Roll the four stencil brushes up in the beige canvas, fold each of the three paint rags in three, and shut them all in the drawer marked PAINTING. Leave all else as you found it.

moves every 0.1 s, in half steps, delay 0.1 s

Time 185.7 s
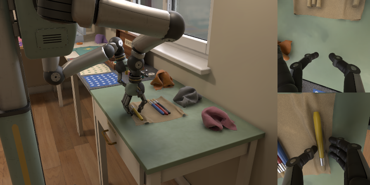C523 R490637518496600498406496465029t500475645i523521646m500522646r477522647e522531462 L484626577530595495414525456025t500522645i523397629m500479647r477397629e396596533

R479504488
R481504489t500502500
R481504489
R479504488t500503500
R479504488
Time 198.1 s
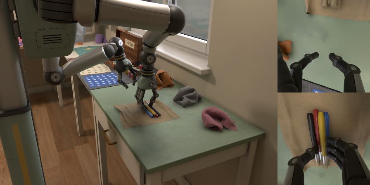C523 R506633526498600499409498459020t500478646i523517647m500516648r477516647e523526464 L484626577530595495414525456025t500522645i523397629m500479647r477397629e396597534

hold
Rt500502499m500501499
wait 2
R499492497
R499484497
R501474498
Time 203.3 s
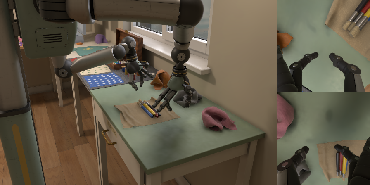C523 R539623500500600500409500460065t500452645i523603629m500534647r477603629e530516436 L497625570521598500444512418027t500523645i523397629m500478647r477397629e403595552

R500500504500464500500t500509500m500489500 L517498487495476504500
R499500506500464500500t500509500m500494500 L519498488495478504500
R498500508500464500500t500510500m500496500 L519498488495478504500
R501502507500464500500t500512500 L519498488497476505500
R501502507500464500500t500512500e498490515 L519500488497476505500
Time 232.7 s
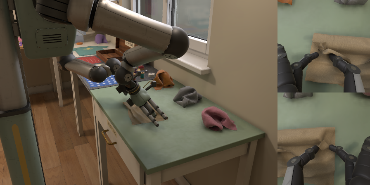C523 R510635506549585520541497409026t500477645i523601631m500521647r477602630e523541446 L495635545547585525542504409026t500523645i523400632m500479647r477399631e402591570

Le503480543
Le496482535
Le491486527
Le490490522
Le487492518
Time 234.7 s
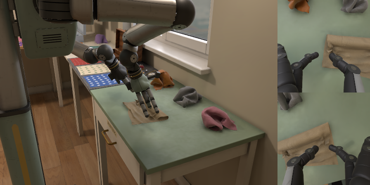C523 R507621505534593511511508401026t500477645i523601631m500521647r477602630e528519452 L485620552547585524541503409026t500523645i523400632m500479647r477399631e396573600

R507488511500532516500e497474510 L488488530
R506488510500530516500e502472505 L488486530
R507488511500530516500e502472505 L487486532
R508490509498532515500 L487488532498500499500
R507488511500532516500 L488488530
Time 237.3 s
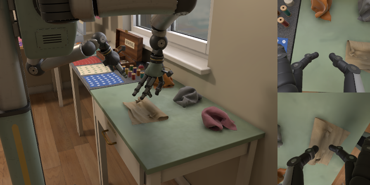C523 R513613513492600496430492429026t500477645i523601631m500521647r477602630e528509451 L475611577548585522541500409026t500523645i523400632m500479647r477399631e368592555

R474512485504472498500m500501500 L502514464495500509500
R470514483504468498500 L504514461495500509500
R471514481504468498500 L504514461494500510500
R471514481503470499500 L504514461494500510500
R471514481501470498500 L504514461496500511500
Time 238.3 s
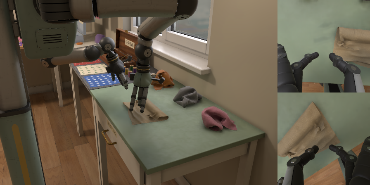C523 R500621505497600499478498402027t500477645i523601631m500522647r477602630e529512449 L478620559531594515542500409026t500523645i523400632m500479647r477399631e379588575

R473514482503468499500 L504516461495500509500
R473516482504470498500e501500503 L504514461495500509500
R473516482504470498500e499504506 L503516463494500510500e532510484
R477518487502472497500 L505518466493500512500e532508472
R483522490501476498500 L506522469492500514500e527512460
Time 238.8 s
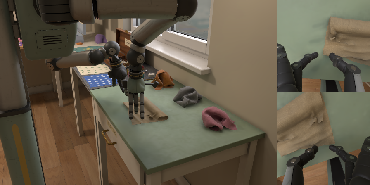C523 R492626501499600501508501400027t500477645i523601631m500522647r477602630e529513450 L479625548522597510542500409027t500523645i523400632m500478647r477399631e387591572

R489528491500480500500 L509528473491502516500e528518451
R496528495500484500500 L510528478490500517500e529516450
R498524499501490498500 L508524482492500514500
R498518499501492498500 L505516487494500510500
R497508501 L501508494
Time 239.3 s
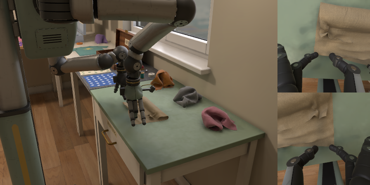C523 R490633499500600501525502403027t500477645i523601631m500522647r477602630e528517452 L481632542508600502542498409027t500523645i523400632m500478647r477399631e394594561

hold
hold
L498498499
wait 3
R500498500
hold
hold
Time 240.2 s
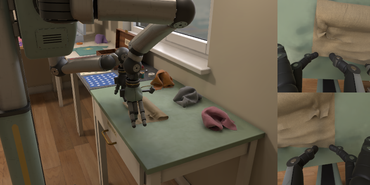C523 R490634499500600502527502404027t500477645i523601631m500522647r477602630e528518452 L482633541506600501542498409027t500523645i523400632m500478647r477399631e395595559

hold
R498502499 L498502499
R498504499 L498504499
R496508500 L498508499
R496510500 L497510501
R497512498 L496510500
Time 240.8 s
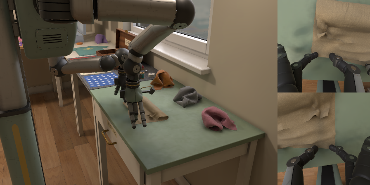C523 R490635500500600502527502404027t500477645i523601631m500522647r477602630e528519452 L481635541506600501542498409027t500523645i523400632m500478647r477399631e395595559

R498512499 L496510500
R498508499 L498508499
R498504499 L498506499
R498506499
hold
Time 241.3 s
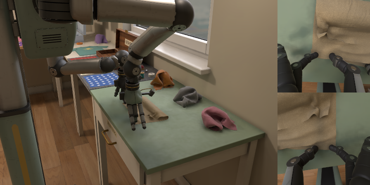C523 R490637499500600501527501404027t500477645i523601631m500521646r477602630e527521453 L481637541506600501542498409027t500523645i523400632m500478647r477399631e394595558

Rm500501501
hold
Rt500501500i500502498m500500501 Lt500499500i500497497m500501500r500498498
Rt500503499i500501499m500497499 Li500496496
R499504502t500506498i500498501m500492498r500497503 L499502497t500498499i500497497
Rt500506498i500495504m500491498r500493506 L500502496t500497499m500502500r500498498
R497502501t500505499i500493505 Lt500494498i500499499m500507498r500501500
R497500501t500504499i500495504m500495499r500493506 L498502495t500493498i500503503m500509497r500504504
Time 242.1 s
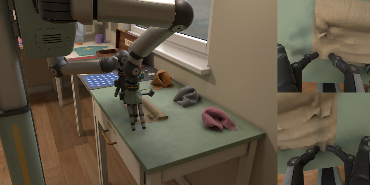C523 R490638500500600502527502404016t500481643i523595636m500514644r477599633e527521453 L481637541506600501542498409024t500521645i523401632m500480646r477400631e394595558

Rt500504500i500497502r500493505 Li500506505m500508498r500507505
R497500501t500504500i500499501m500497500r500494504 L499500497i500507505m500506499r500506505
Rr500495503 L499500497t500496500i500506504r500506505
R499500502t500504500i500498501m500497500r500495503 L500498496i500505503m500503500r500507504
R499500502i500499501m500497499r500494503 Lt500496500i500506504m500503500r500504503
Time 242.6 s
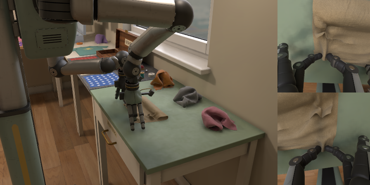C523 R489638501500600502527502404007t500485643i523590639m500510644r477589640e527521454 L482637540506600500542498409008t500515643i523409638m500489644r477408638e394595557

Rt500504499i500499501m500497499r500494503 L499500497t500496499i500507504
R497500501i500498501m500497499r500495503 L499500497t500496499m500503499
Ri500499500r500495503 L500498496t500496499m500503499
R498500503t500503500r500495502 Li500503502
R498500503m500498500r500498501 L499500497i500504502m500503500
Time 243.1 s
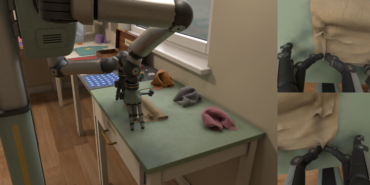C523 R489638501500600502527502404002t500488643i523584643m500507643r477581644e527521454 L482637539506600501542498409001t500511643i523417643m500492643r477412641e394595557

Ri500505497m500498500r500499500 L499500497i500503501
R496500502t500502500m500497500r500498501 L500498496t500497500i500501500
Rt500502500m500496499 Li500501500m500503499
R499500502t500503500 Li500502501
Lt500496499i500503501m500504499
Rt500503499m500495498
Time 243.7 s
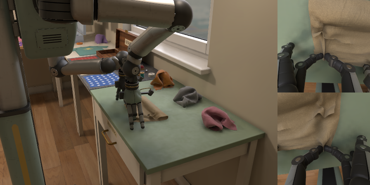C523 R489638502500600502527502404000t500490643i523588641m500508644r477578645e527521455 L482637538506600501542498409000t500510644i523421645m500493644r477412640e395595557

Rt500503499 Lm500505498
Lt500496499
hold
hold
hold
Lm500506498
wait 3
R498500499
R498498499 L500498500
R500494500 L500494500
R499488502 L498492499t500495498
R499484502500498500500 L500490500
R502480501 L502488501
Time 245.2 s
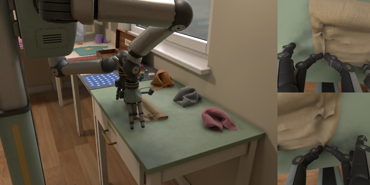C523 R489637502500600502527502404000t500490643i523588641m500508645r477578645e527521455 L482636538506600501542498409000t500510644i523423645m500492645r477412640e395595558

R504476500500496500500 L502484501
R504472500500496500500 L502482501501500498500
R506470501500496500500 L503482502
R506472501500494500500 L505484503
R508472502500494500500 L505482503501500498500
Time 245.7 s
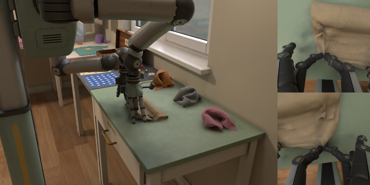C523 R491630503500600502530502405000t500490643i523588641m500508645r477578645e527516454 L483632539506600501542498409000t500510644i523423645m500492645r477412640e397595559

R511472504500496500500 L505482503
R511474504500496500500 L507482504501500498500
R511474504500496500500 L508482502502500497500
R511474504500496500500 L510482503503500495500
R514476508500496500500 L509482505
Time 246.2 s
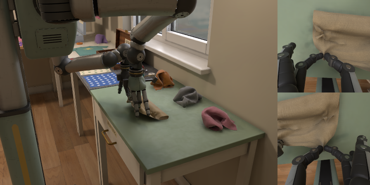C523 R494623504499600502534502406000t500490643i523588641m500508645r477578645e528510452 L486628540508600502542498409000t500510644i523423645m500492645r477412640e399594562

R516476509500496500500 L509484505500500496500
R515478506 L511484504500500496500
R516480504500498500500 L511484504502500497500
R517480507500496500500 L511484504503500495500
R517482507 L510486506
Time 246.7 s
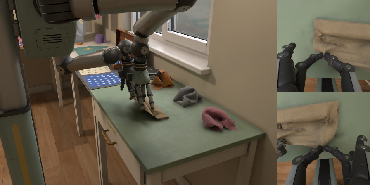C523 R498617506499600502537502407000t500490644i523588641m500508645r477578645e528505451 L489624542512599503542498409000t500510644i523423645m500492645r477412640e402593563

R516482509500498500500 L510486506502500497500
R516482509501498498500 L510486506502500497500
R515482506501496498500 L511486504502500497500
R511486504 L510488503502500497500
R510490503 L505492503
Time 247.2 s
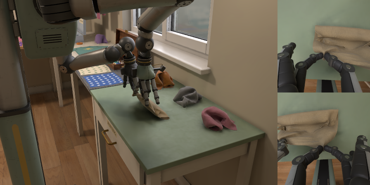C523 R503613508500600502540502408000t500490644i523588641m500508645r477578645e528502450 L492620543515599505542498409000t500510644i523423645m500492645r477412640e405593565

hold
hold
L498498499
R498498499
hold
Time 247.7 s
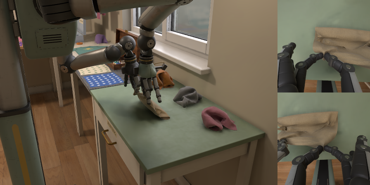C523 R505612509500600502540502408000t500490644i523588641m500508645r477578645e528501449 L493619544516599506542498409000t500510644i523423645m500492645r477412640e405593565

R500496500 L500496500
R502494501e498490503 L502494501501500498500
R503492502500498500500 L503492502
R503490502 L502492504
R506490501 L504490505
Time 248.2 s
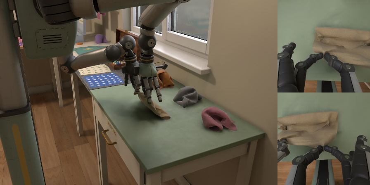C523 R505611509500600502540502409000t500490644i523588641m500508645r477578645e528499450 L494618544517598506542499409000t500510644i523423645m500492645r477412640e406593565

R506490501 L505490503501500498500
R506490501 L505490503
R506490501500498500500 L503490502
R504490500 L502492501
R503492499 L502494501
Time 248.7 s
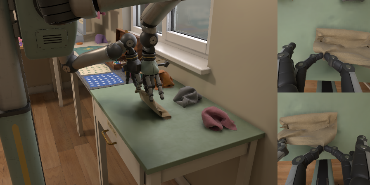C523 R507608510499600502541502409000t500490644i523588641m500508645r477578645e528498449 L496616545517598506541499409000t500510644i523423645m500492645r477412640e408592566

R500496500 L502496501501500498500
hold
hold
hold
hold
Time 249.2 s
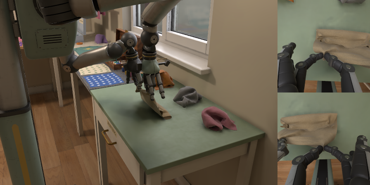C523 R508608510499600502542502409000t500490644i523588641m500508645r477578645e528497449 L496615545518598507541499409000t500510644i523423645m500492645r477412640e408592566

hold
L496500500
hold
L497498501
hold
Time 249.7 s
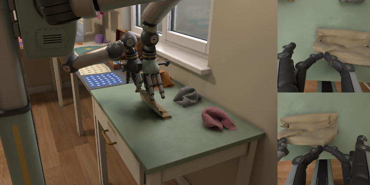C523 R508608510499600502542502409000t500490644i523588641m500508645r477578645e528497449 L496616545518598507541499409000t500510644i523423645m500492645r477412640e408592566

hold
hold
hold
hold
hold
